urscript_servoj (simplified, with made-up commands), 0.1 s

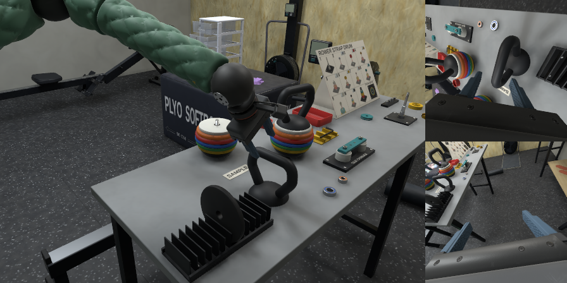R joints -21 49 67 121 -93 85 -16, 468 -739 213, 81 20 -56, 23 -97 -1, 110. L joints 114 5 -115 87 -100 64 -1, 872 -196 161, 56 0 -83, -83 -4 -56, 61. Torso joints 530. Camera 301 -636 525, 60 66 -45, 74 -67 1
right: servoj([-0.3729, 0.8626, 1.1734, 2.1097, -1.6198, 1.4831, -0.2713])
right: rq_move(0)
left: servoj([1.9966, 0.0838, -2.0070, 1.5171, -1.7370, 1.1117, -0.0126])
left: rq_move(114)
set_torso([0.530])

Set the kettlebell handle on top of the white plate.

right: servoj([-0.3724, 0.8639, 1.1736, 2.1116, -1.6198, 1.4833, -0.2691])
left: servoj([2.0008, 0.0516, -2.0113, 1.5159, -1.7647, 1.1190, 0.0098])
left: rq_move(107)
